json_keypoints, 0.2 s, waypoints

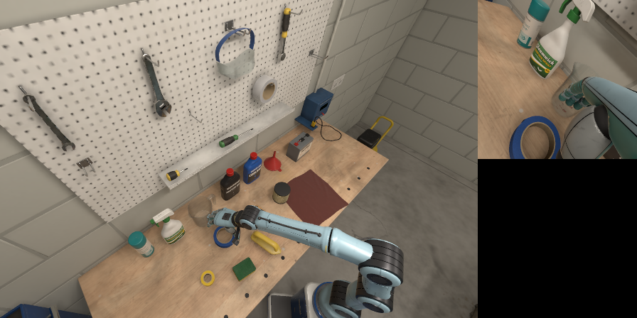R 476 582 102, 2 1 -100, 37 93 1, 114, tips 18 -20 143, 25 131 144, 4 131 145, -15 132 141, -33 130 118. Camera 70 495 1140, 64 3 -77, 6 -100 1
{"arm": {"points": [474.3, 581.5, 222.3, 451.6, 519.7, 101.6, 500.6, 644.6, 103.1], "thumb": [18.1, -19.7, 143.2], "index": [25.3, 130.5, 144.4], "middle": [4.5, 131.4, 145.3], "ring": [-15.1, 131.5, 141.4], "little": [-33.2, 129.7, 117.9]}}

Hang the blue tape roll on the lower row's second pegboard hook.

{"arm": {"points": [474.5, 582.8, 205.1, 449.9, 520.9, 84.9, 499.9, 645.4, 85.4], "thumb": [18.0, -19.1, 142.7], "index": [25.2, 130.3, 144.0], "middle": [4.4, 131.6, 145.2]}}
